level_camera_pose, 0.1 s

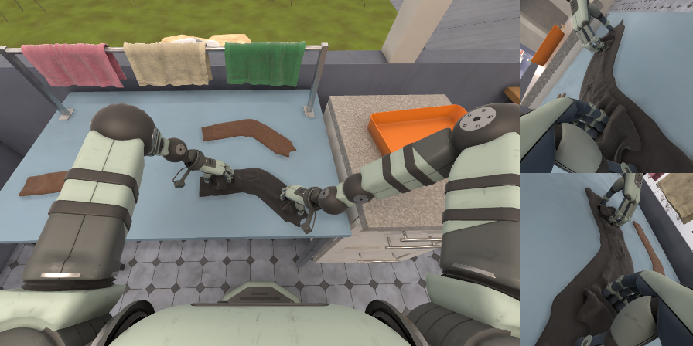R 105 661 294, 0 100 0, -67 0 74, 56, tips 13 5 105, 18 73 105, 3 74 106, -11 74 102. L -144 662 388, 0 100 1, -99 1 -13, 57, tips 12 -5 105, 18 -74 105, 3 -74 105, -10 -74 102. Base. Head 0 57. Camera 1477, 0 84 54, 100 0 0
R526665323500600500433500574056t500500500i500500500m500500500r500500500 L464665347500600501401501487057t500500500i500500500m500500500r500500500 B500500500 E500500

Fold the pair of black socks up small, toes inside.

R527666323500600500433500574055m500498499 L463666347500600501401500487055i500501500m500502499
